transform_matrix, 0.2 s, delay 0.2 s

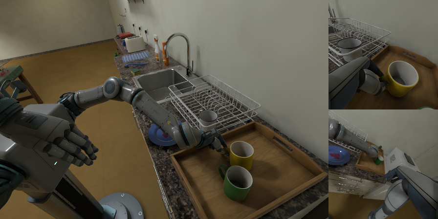R 353 -132 313, 0 0 -100, 100 4 0, 93, tips 15 -10 122, 21 103 119, 4 105 123, -13 105 119, -28 101 98. L 784 59 71, 64 -30 -71, -27 -95 16, 0, tips 14 -43 121, 17 -55 121, 6 -33 71, -8 -28 64, -18 -31 56. Camera 633 -332 593, -15 78 -61, 99 11 -11
right matrix: -0.042 0.999 -0.005 0.353 0.999 0.042 0.004 -0.132 0.004 -0.005 -1.000 0.313; gripper: 0.093; thumb: 0.015 -0.010 0.122; index: 0.021 0.103 0.119; middle: 0.004 0.105 0.123; ring: -0.013 0.105 0.119; little: -0.028 0.101 0.098
left matrix: 0.718 -0.266 0.643 0.784 -0.088 -0.951 -0.296 0.059 0.691 0.156 -0.706 0.071; gripper: 0.000; thumb: 0.014 -0.043 0.121; index: 0.017 -0.055 0.121; middle: 0.006 -0.033 0.071; ring: -0.008 -0.028 0.064; little: -0.018 -0.031 0.056

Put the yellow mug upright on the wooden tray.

right matrix: -0.042 0.999 -0.004 0.353 0.999 0.042 0.005 -0.133 0.005 -0.004 -1.000 0.314
left matrix: 0.713 -0.255 0.653 0.784 -0.078 -0.954 -0.288 0.064 0.696 0.155 -0.701 0.074; gripper: 0.018; thumb: 0.015 -0.022 0.121; index: 0.015 -0.073 0.123; middle: 0.006 -0.035 0.080; ring: -0.008 -0.030 0.073; little: -0.017 -0.031 0.064
